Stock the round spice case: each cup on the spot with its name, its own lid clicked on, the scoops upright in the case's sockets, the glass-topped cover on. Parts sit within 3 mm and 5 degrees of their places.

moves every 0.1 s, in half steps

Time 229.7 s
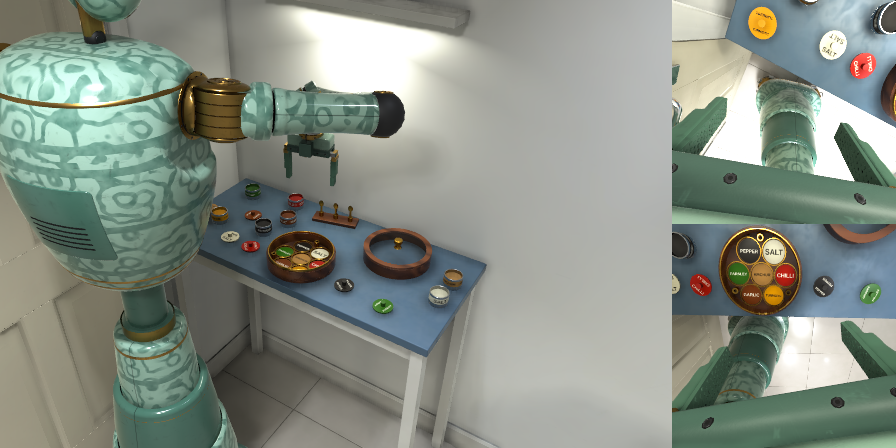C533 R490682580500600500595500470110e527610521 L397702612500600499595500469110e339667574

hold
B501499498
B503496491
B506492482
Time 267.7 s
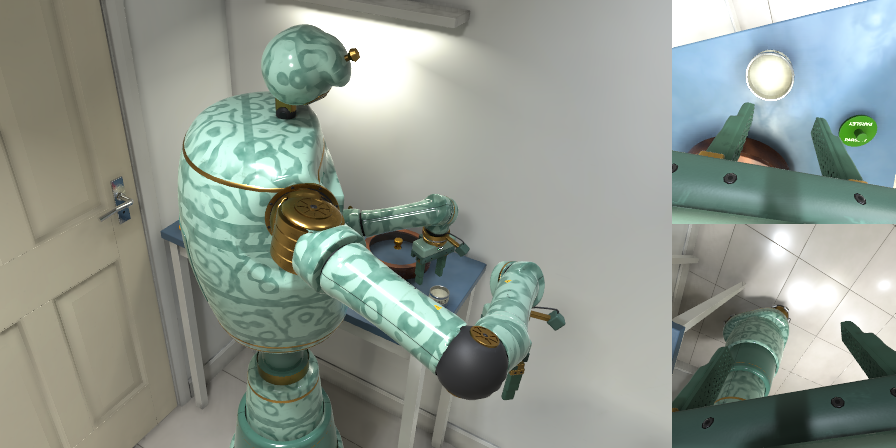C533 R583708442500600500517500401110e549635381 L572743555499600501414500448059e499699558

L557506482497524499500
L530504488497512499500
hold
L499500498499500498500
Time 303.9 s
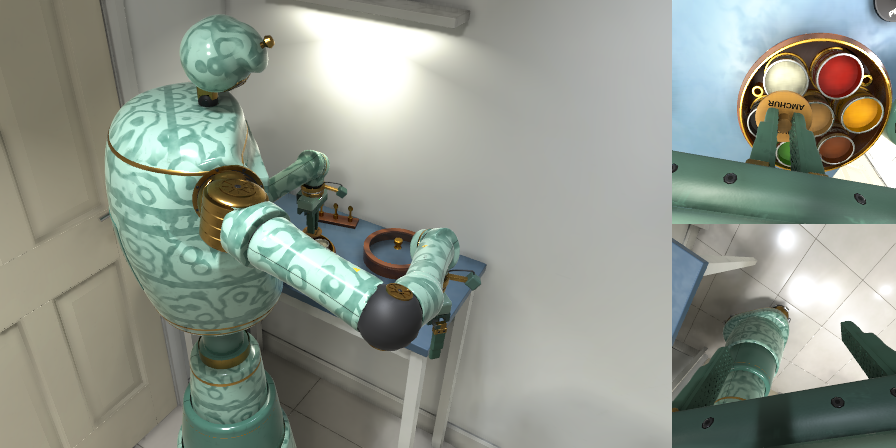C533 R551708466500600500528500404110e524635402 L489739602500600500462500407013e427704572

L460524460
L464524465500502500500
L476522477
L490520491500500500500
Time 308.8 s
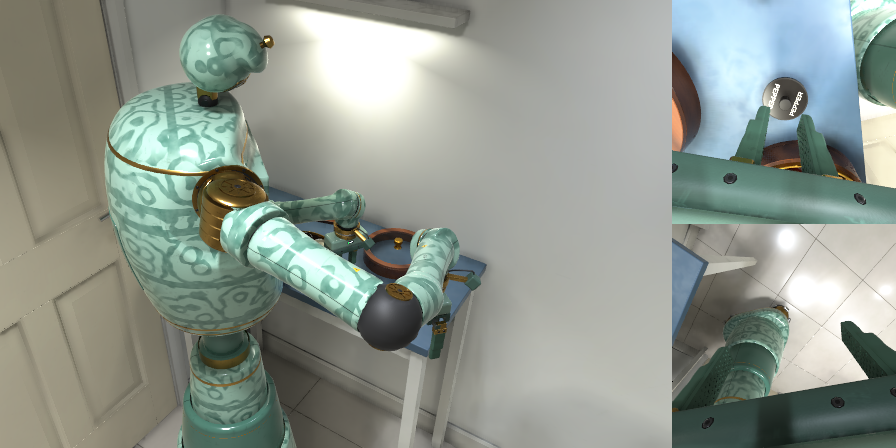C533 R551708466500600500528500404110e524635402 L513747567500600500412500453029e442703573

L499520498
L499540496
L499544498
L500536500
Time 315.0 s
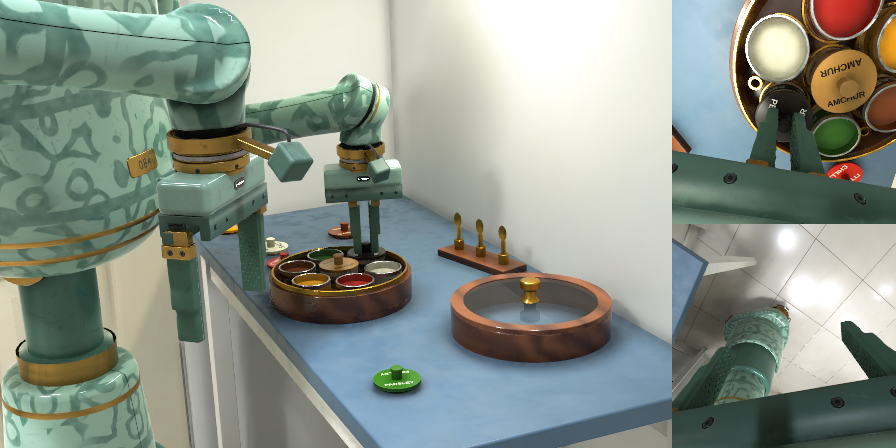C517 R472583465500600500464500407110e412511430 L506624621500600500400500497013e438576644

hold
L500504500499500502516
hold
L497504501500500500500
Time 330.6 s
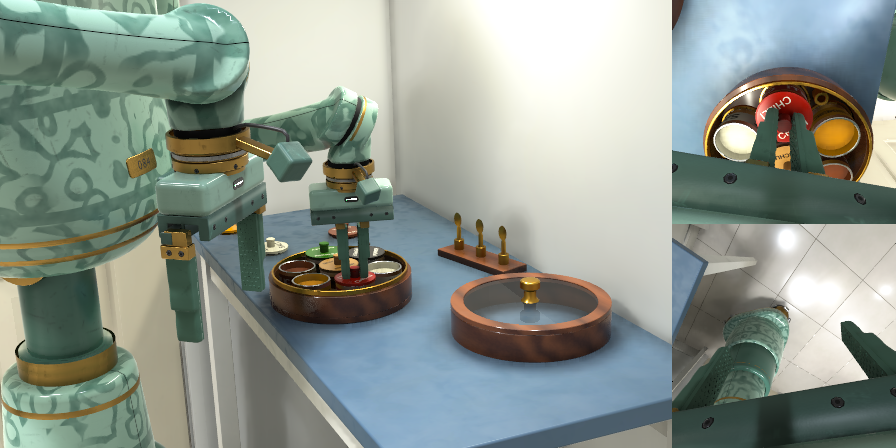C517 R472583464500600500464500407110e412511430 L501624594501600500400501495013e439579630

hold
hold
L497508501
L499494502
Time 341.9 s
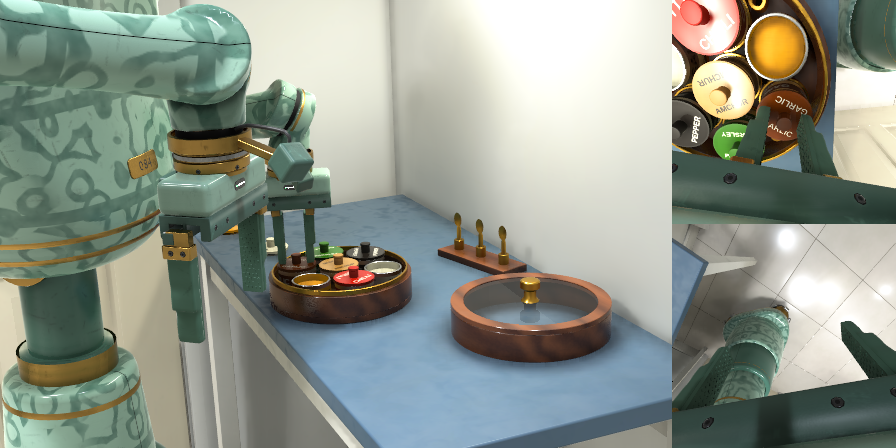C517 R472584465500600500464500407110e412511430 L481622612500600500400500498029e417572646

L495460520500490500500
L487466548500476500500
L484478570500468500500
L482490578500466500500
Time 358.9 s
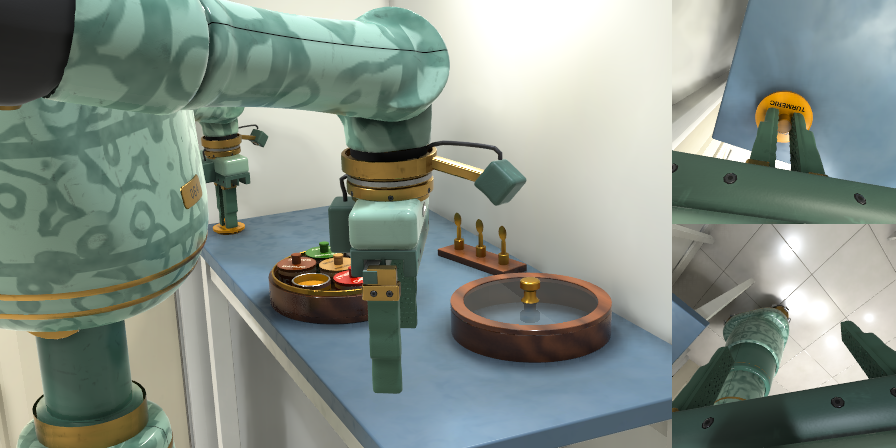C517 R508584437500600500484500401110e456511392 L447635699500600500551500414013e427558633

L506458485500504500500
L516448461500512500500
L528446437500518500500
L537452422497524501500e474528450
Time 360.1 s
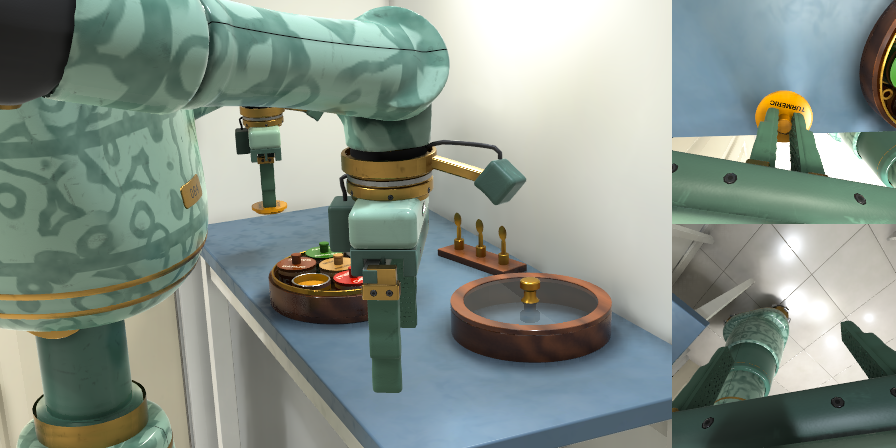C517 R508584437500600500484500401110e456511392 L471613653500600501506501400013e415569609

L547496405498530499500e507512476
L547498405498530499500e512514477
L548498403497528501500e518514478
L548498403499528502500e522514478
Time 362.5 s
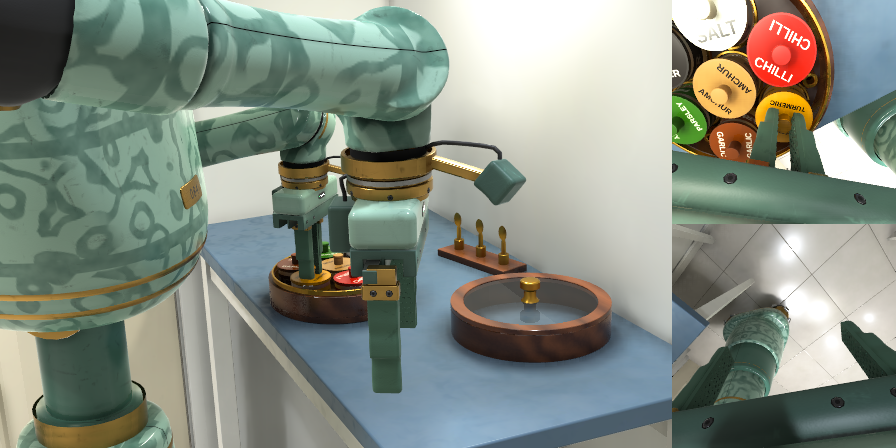C517 R508583437500600500484500401110e456511392 L486624597500600500457500410013e415574594

L500526500
hold
hold
hold
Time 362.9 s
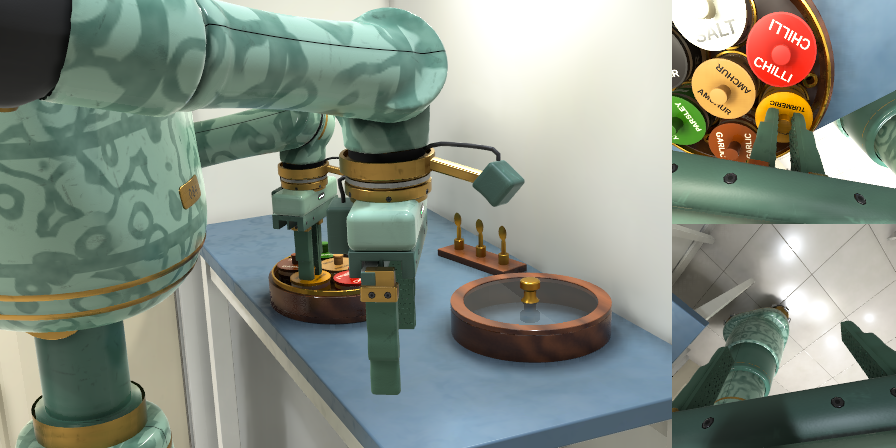C517 R508584437500600500484500401110e456511392 L486624597500600500457500410013e415574595

L500508500
L500494500
L500492500
hold
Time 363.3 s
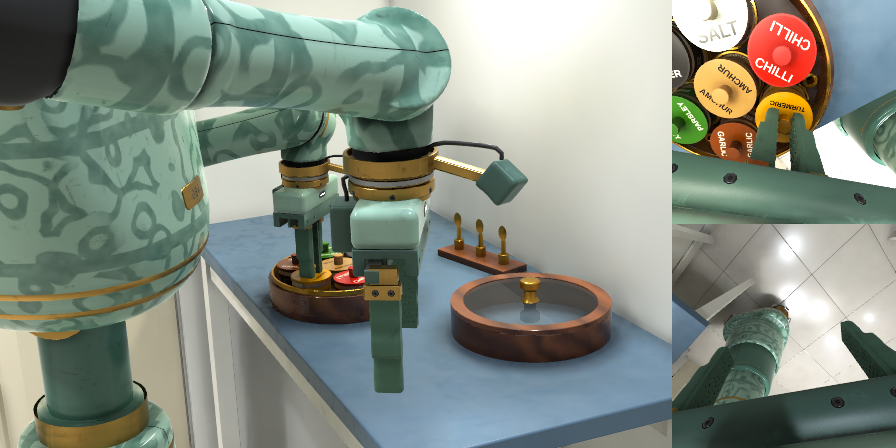C517 R508584438500600500484500401110e456511392 L486623597499600500457499410013e415574594

hold
hold
hold
hold
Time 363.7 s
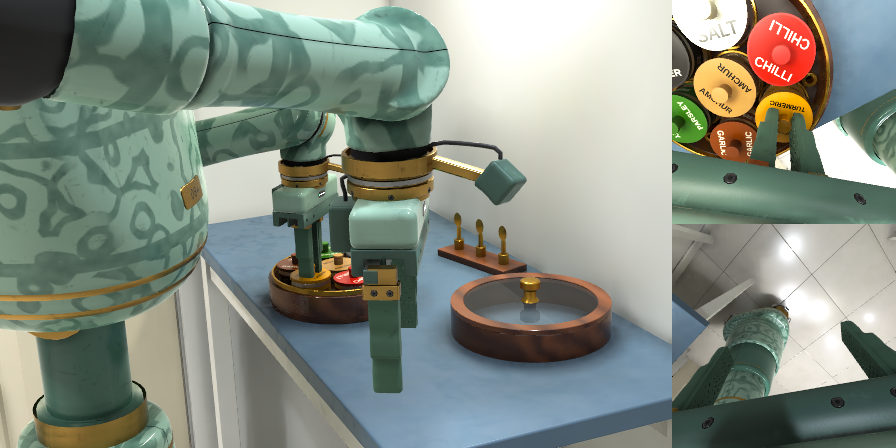C517 R508584437500600500484500401110e456511392 L486623597499600500457500410013e415574594

hold
L500504500
L500510500
hold
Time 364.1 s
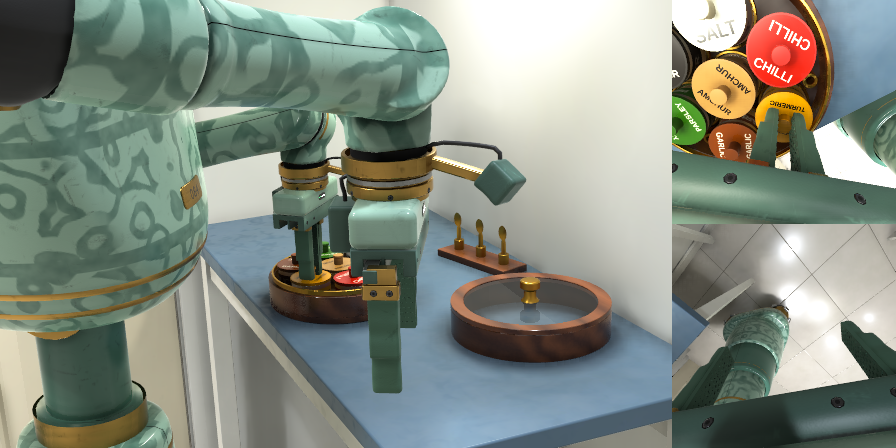C517 R508583437500600500484500401110e456511392 L486624597500600500457500410013e415574595

hold
L499504502500500500516
hold
hold
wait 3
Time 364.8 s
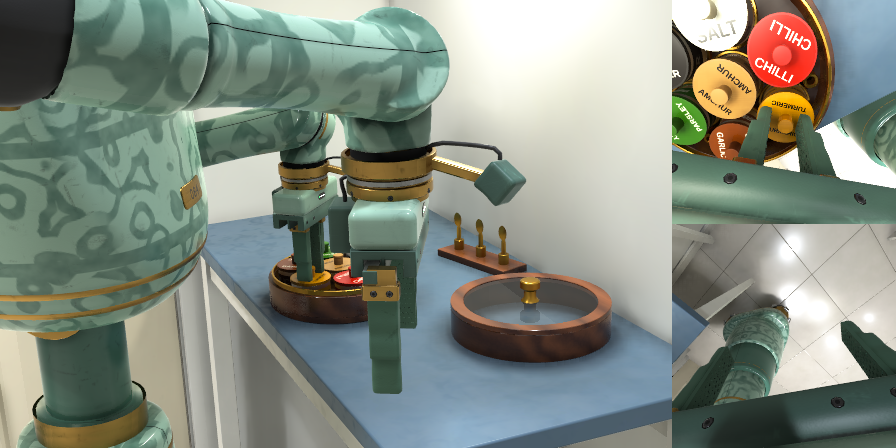C517 R508584437500600500484500401110e456511392 L486624597500600500457500410029e415574595

L500500500
L502480501500498500500
L511458504501494498500
L539456516499482497500
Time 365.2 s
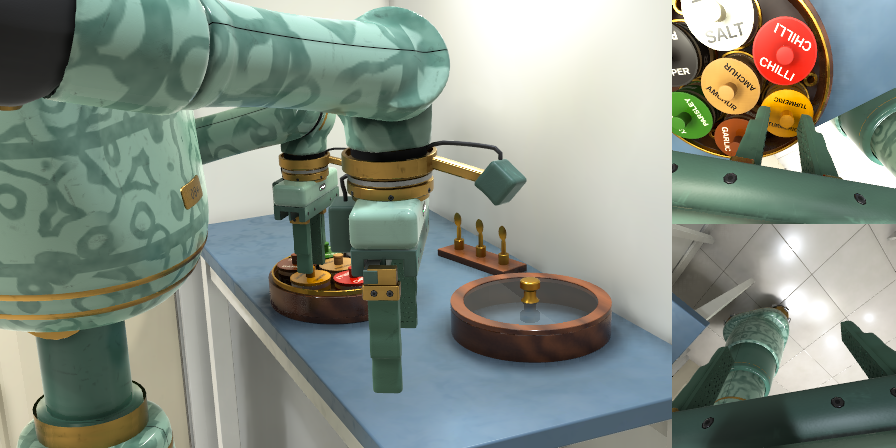C517 R508584437500600500484500401110e456511392 L488619598500600500459500409029e416574593

L567468528498470496500
L583478533499464495500
L586484535500464493500
L583488536500464493500
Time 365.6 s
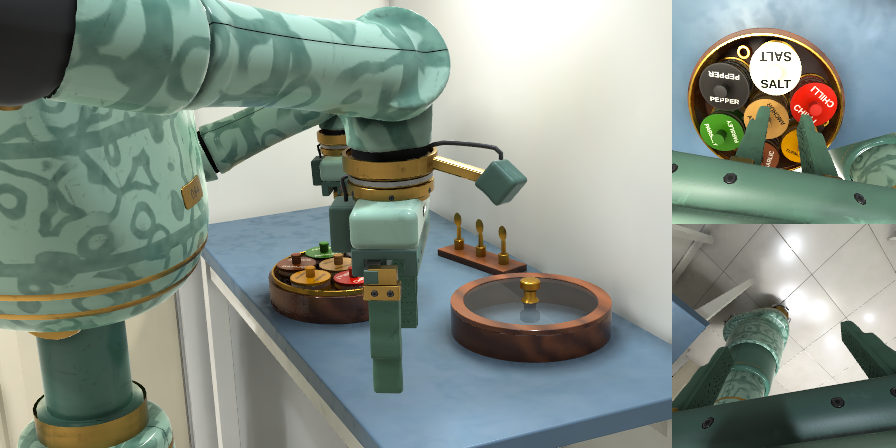C517 R508584437500600500484500401110e456511392 L504614604504600499482500402029e433579591

L582488535500464493500
L582490538500464493500
L584492539501464491500
L584494539502464492500
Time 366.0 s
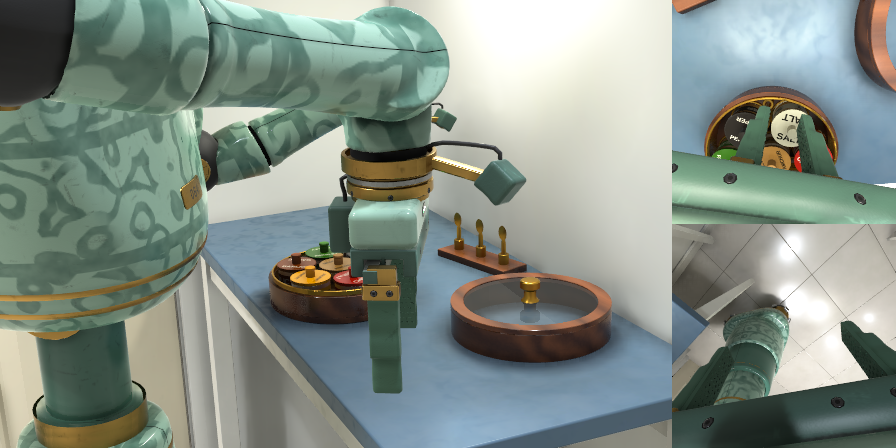C517 R508584437500600500484500401110e456511392 L522612612509600500509499400029e451579592

L584496539502464492500
L582496538502464492500
L582496538505464491500
L582498538505464491500
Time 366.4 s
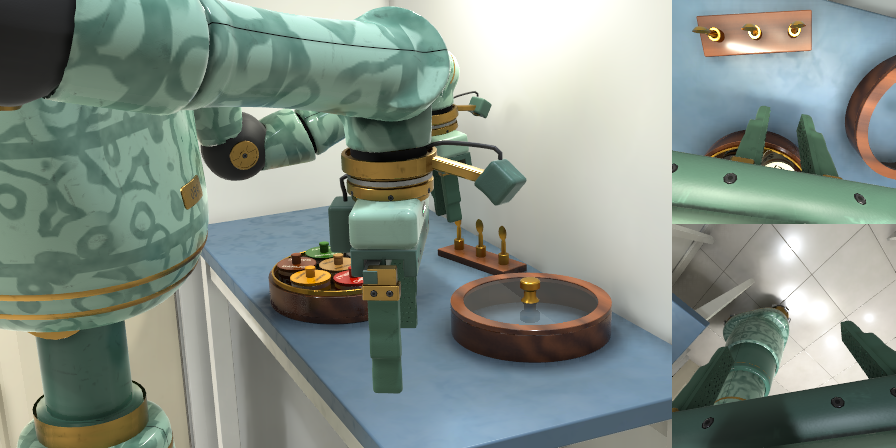C517 R508584437500600500484500401110e456511392 L540612620513599504535500406029e466575596

L582502538504464493500
L571508533504468493500
L554510527504476493500
L529508517503488495500
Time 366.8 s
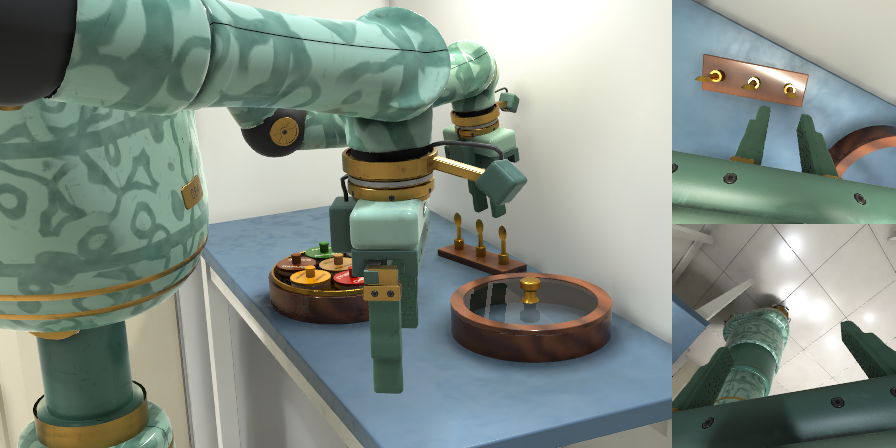C517 R508584437500600500484500401110e456511392 L555613627515598510556500417029e479568600

hold
hold
hold
L500500500
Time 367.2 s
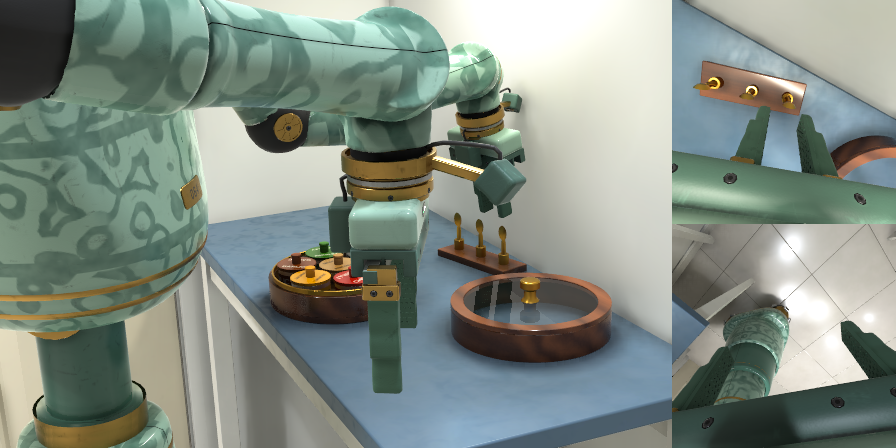C517 R508584437500600500484500401110e456511392 L556614628516598511557500418029e479568601

hold
L500500500500506500500
L500500500501520498500
L501502498502530497500
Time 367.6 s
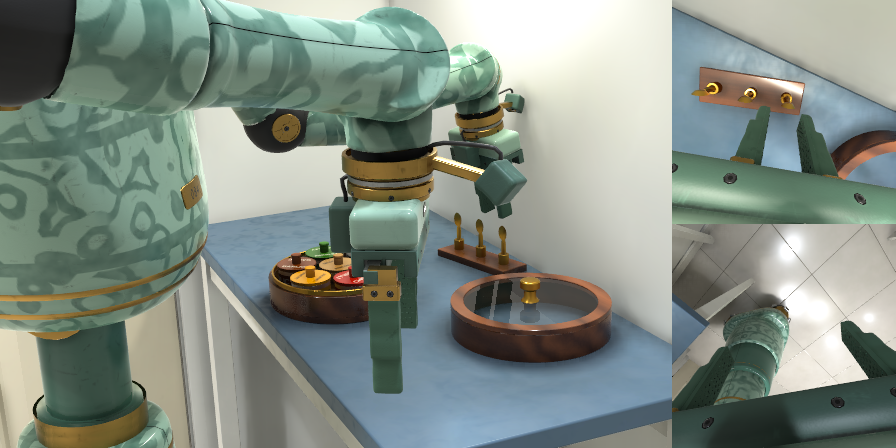C517 R508584437500600500484500401110e456511392 L556614628517598510549500413029e478568602

L503502499502534497500
L503504499501534498500
L502504501501532498500
L503504499501532498500
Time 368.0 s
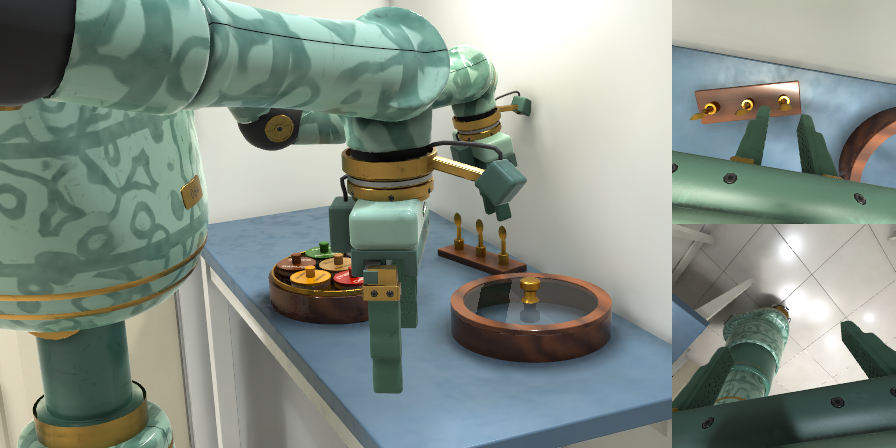C517 R508584437500600500484500401110e456511392 L557615628521598506526500403029e476568605

L503504499499532497500
L502504501499534497500
L503504499499534497500
L504504500499532497500
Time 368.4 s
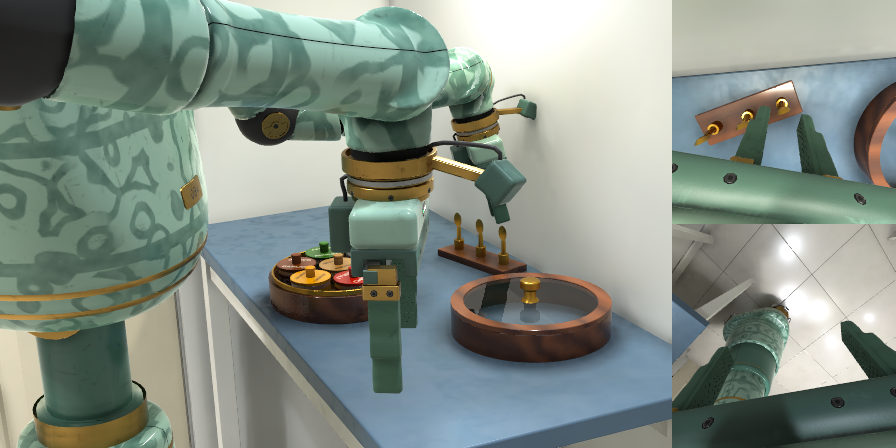C517 R508584437500600500484500401110e456511392 L558616628523597500501500400029e475567609

L503506499499532497500
L503506499500534496500
L503506499499534497500
L502510501499526497500
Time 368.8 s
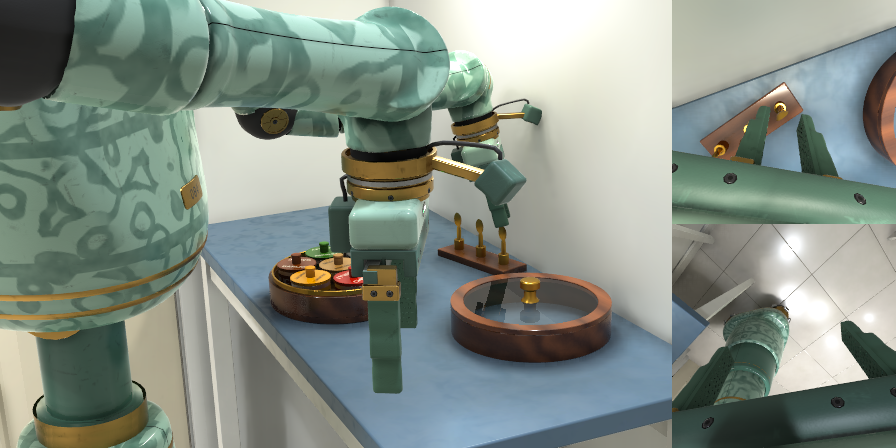C517 R508584437500600500484500401110e456511392 L559618628525597494477500403029e475565612

L503520502
L502526501500502500500
L500520500
L498510499
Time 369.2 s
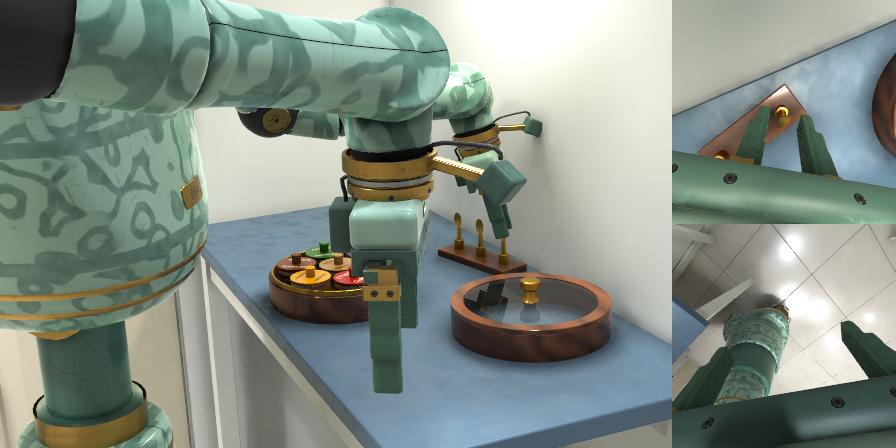C517 R508584437500600500484500401110e456511392 L559622628525597493474500403029e475565613

L498504499
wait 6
L500498500
hold
hold
hold
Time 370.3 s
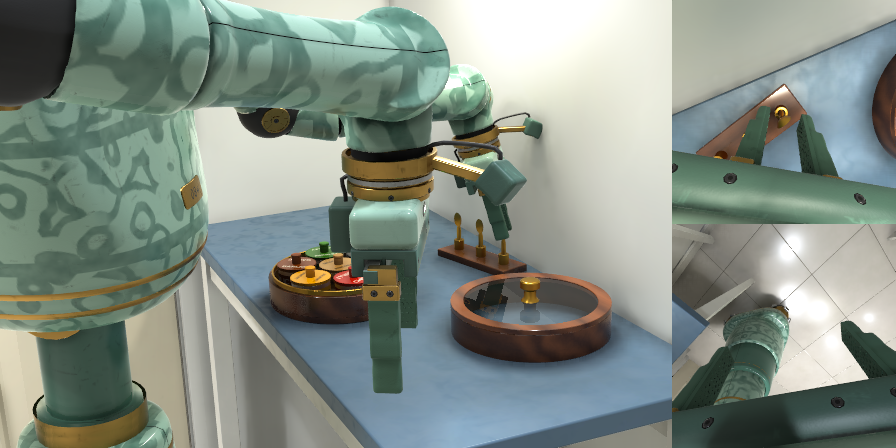C517 R508584437500600500484500401110e456511392 L559623628525597493474500403029e475565613

L498498499500500500471
hold
hold
hold
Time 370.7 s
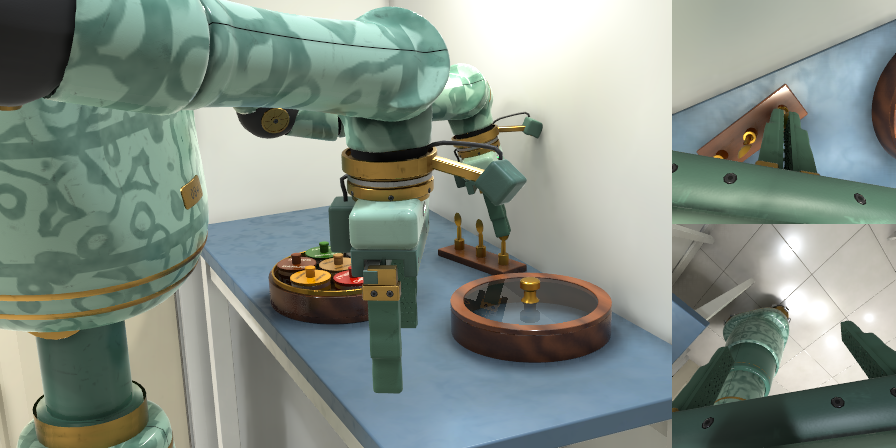C517 R508584437500600500484500401110e456511392 L559622628525597493474500403004e475565613

hold
hold
hold
L499478502
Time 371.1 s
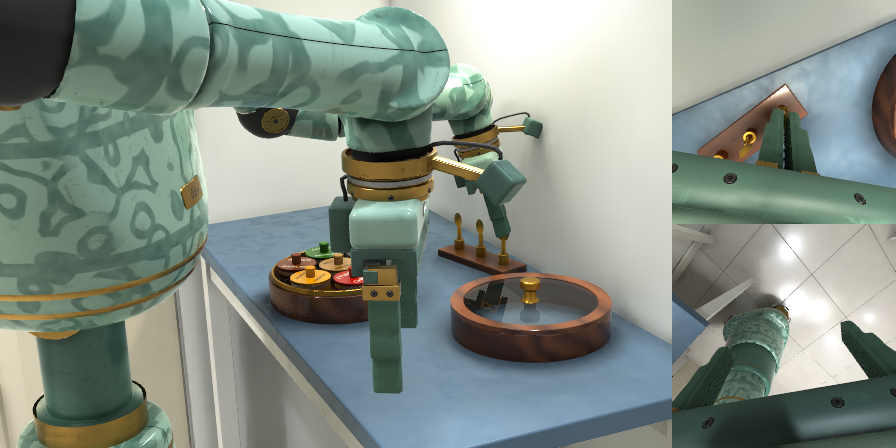C517 R508584437500600500484500401110e456511392 L559622628525597493474500403004e475565613

L496454500
L473440498500502500500
L446440496500504500500
L421452495500504500500
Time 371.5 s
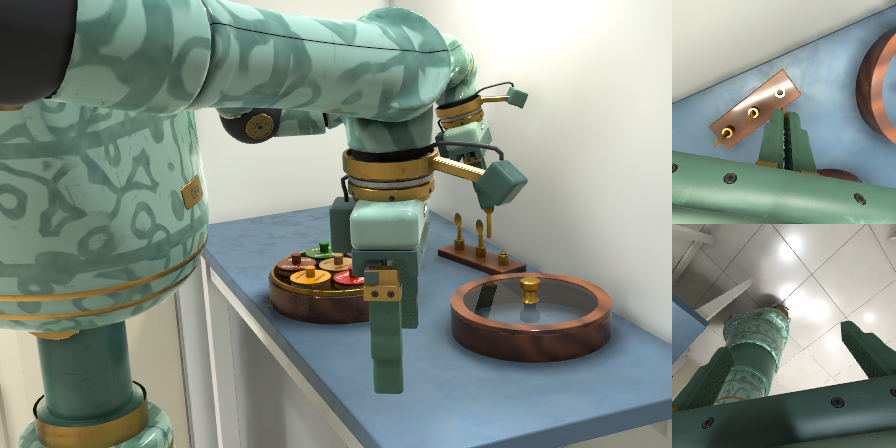C517 R508584437500600500484500401110e456511392 L551610627526596494473501404004e469567614

L405470492499506502500
L396480491499506502500e411520505
L397484492499506502500e410514502
L396488491499506502500e407508503
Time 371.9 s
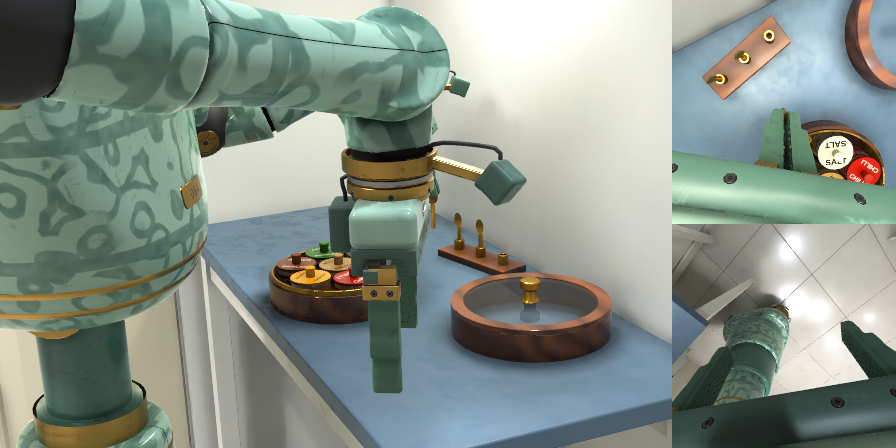C517 R508584437500600500483500401110e456511392 L529605625526596492469501405004e450571615

L396492491499506502500e404504501
L393494492499508502500e403498495
L393494492499508502500e399492489
L393496492501506503500e401488483
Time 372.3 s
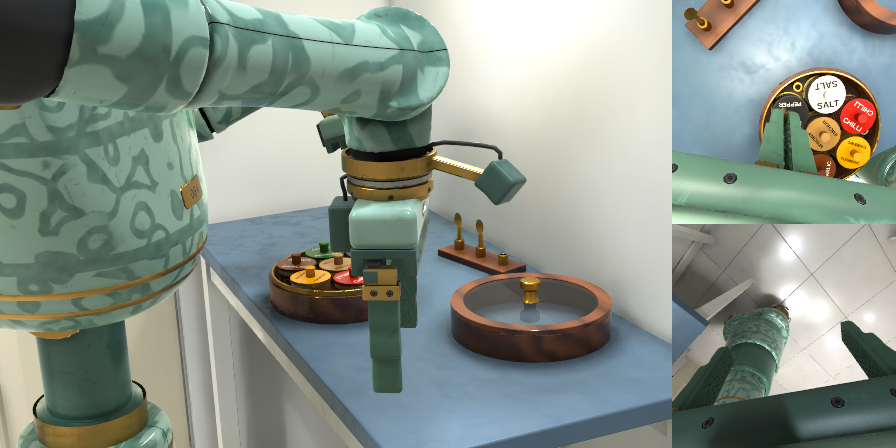C517 R508583437500600500484500401110e456511392 L507603624525596491465501406004e428571614

L393500492501506503500e400484473
L394504490499506502500e401480462
L403510491499506502500e411478454
L429524495499504502500e438488451
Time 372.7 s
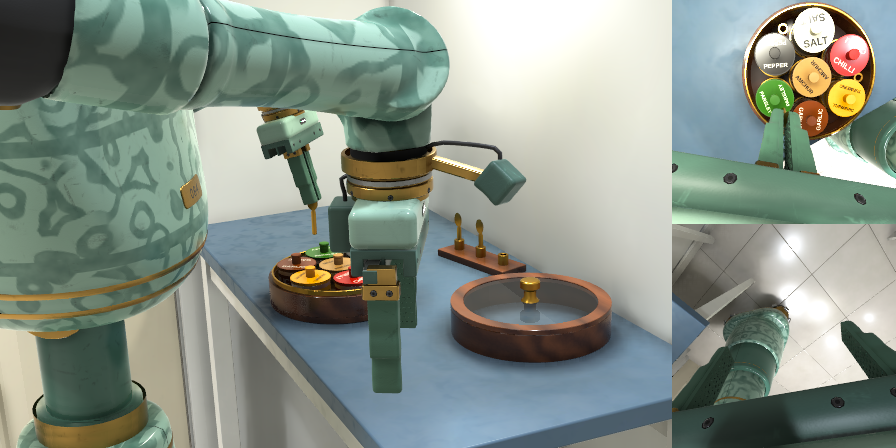C517 R508583437500600500484500401110e456511392 L486605622524597490461501408004e408567606

L457534498499502502500e467498457
L479526499
hold
hold
L500500500
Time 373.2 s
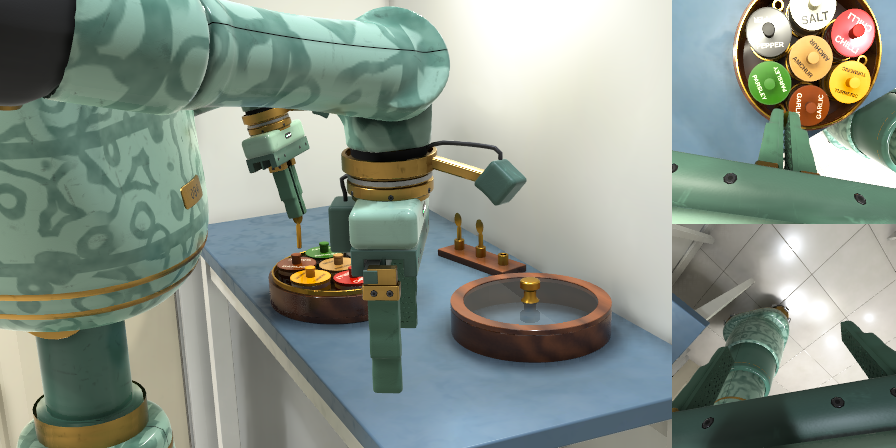C517 R508584437500600500484500401110e456511392 L482609621524597490460500408004e403567600

L500504500
L498518503
L496534507
L497538505
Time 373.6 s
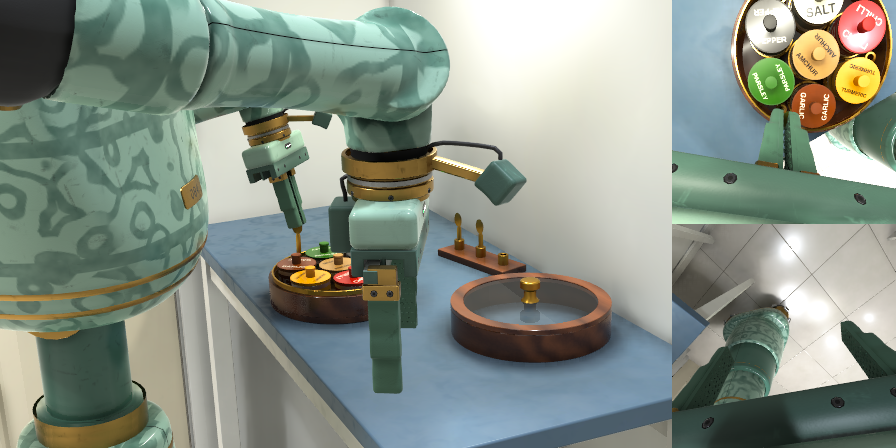C517 R508584437500600500484500401110e456511392 L482614622524597489460500408004e404568598

L498534503
L499526502e506506482
L500522500e505506484
L498516499e503504490
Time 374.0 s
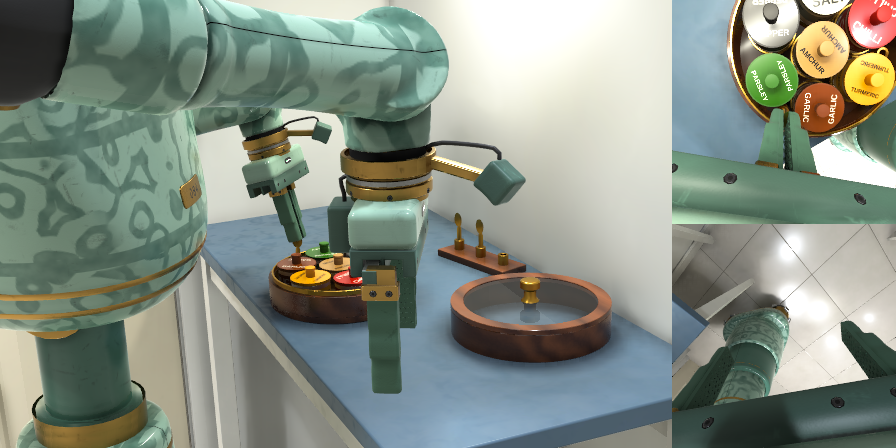C517 R508584437500600500484500401110e456511392 L481619622524597490460500408004e405569595

hold
hold
hold
L500506500
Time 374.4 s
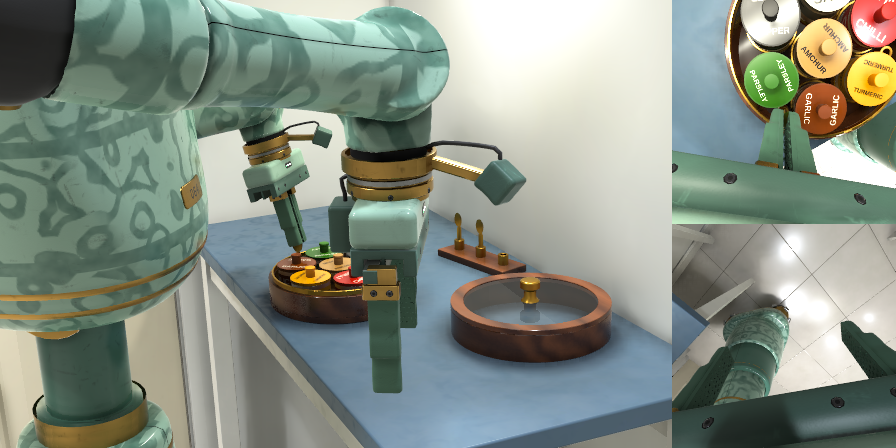C517 R508584437500600500484500401110e456511392 L482620622524597490460500408004e405569594

L500514500
L500516500
L500512500
L500508500
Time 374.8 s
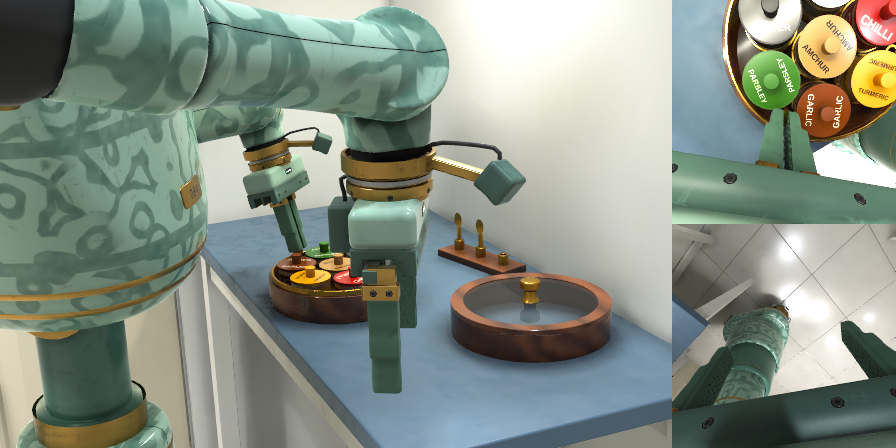C517 R508584437500600500484500401110e456511392 L482622622524597490460500408004e405569594

hold
hold
L500504500
L500500500
hold
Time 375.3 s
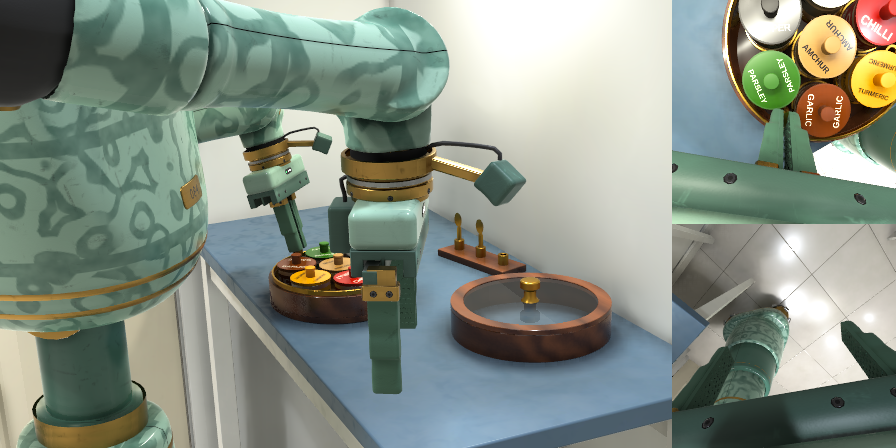C517 R508584437500600500484500401110e456511392 L482622622524597490461500408004e405569594

hold
L500500500500502500525
hold
L500500500500500500500
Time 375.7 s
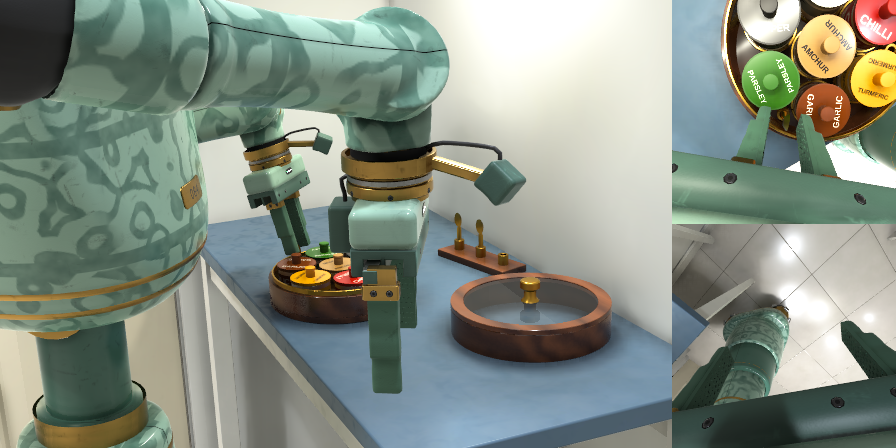C517 R508584437500600500484500401110e456511392 L482622622524597490460500408029e405569594

hold
L500496500
L503480502
L512462503
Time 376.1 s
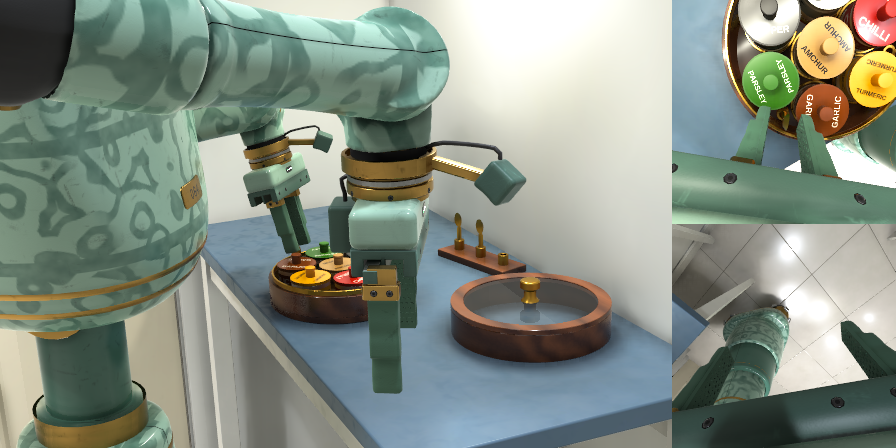C517 R508584437500600500484500401110e456511392 L482620622524597490460500408029e405569595

L543462509e536510533
L577470516501498503500e571520545
L594480519501496503500e589520551
L597484521501496503500e593516546
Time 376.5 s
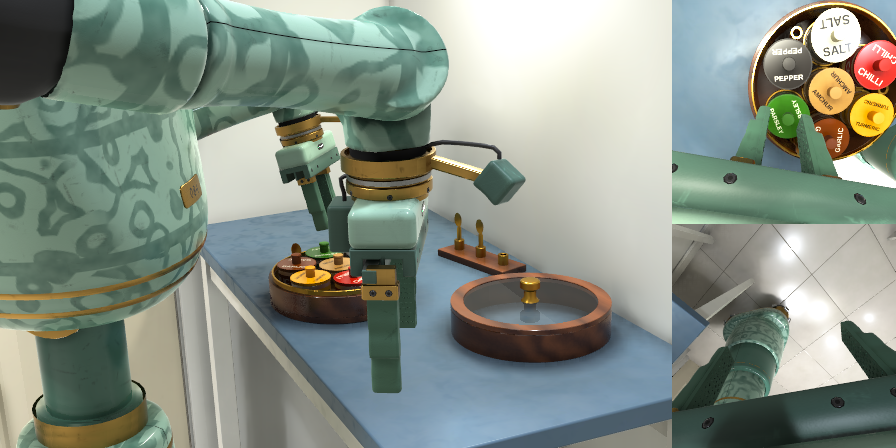C517 R508584437500600500483500401110e456511392 L496614625523597490461500408029e418572604

L597488521e596510541
L598490519502498501500e601504534
L600492520503496502500e602500528
L600494520e601494523
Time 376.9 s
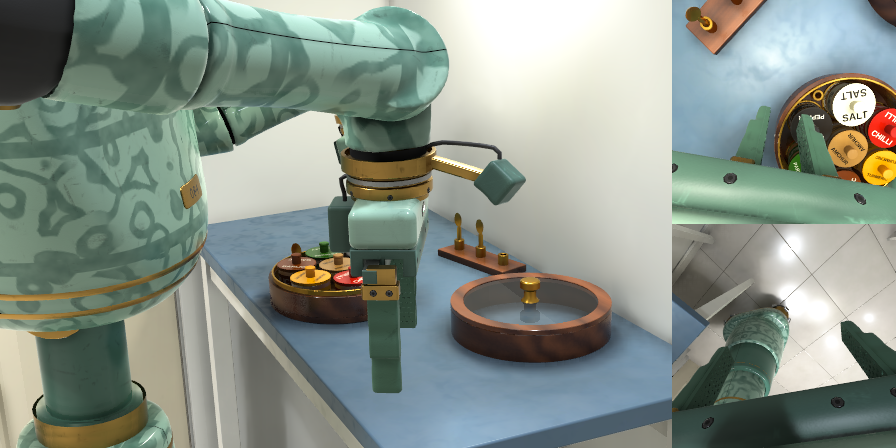C517 R508584437500600500484500401110e456511392 L517612630521598492463500407029e439573612

L598496519501498503500e599486517
L595496520501498503500e600480513
L595498520502496501500
L592502518
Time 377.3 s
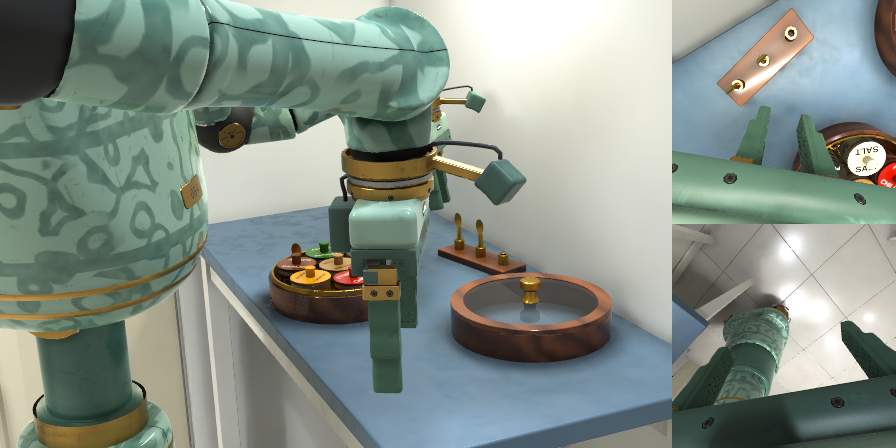C517 R508584437500600500484500401110e456511392 L538612635518598492465499406029e461569616

L573508514502498501500
L552510510
L527506505
L509502501
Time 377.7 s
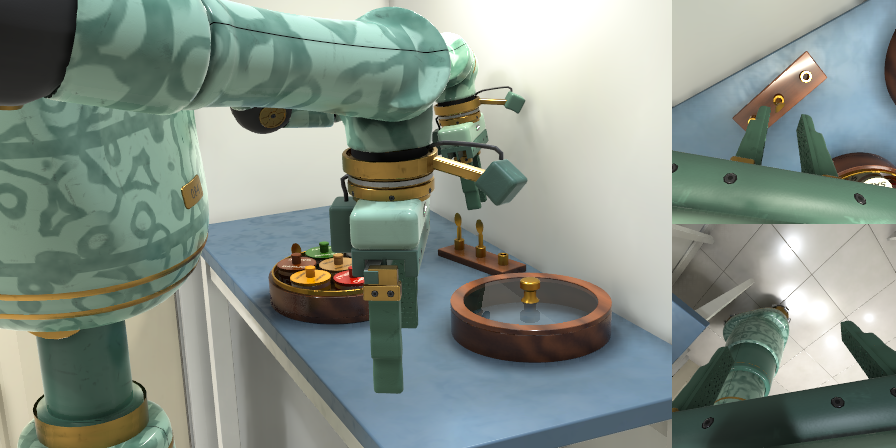C517 R508584437500600500484500401110e456511392 L550613637517598493466499406029e473564617

L500502500
hold
hold
hold
hold
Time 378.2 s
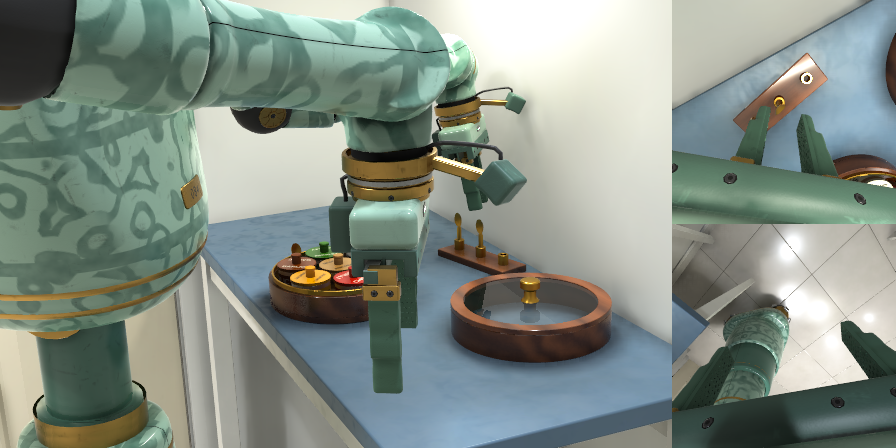C517 R508584437500600500484500401110e456511392 L551614637518598494466500406029e473564617

L499502497
hold
hold
hold
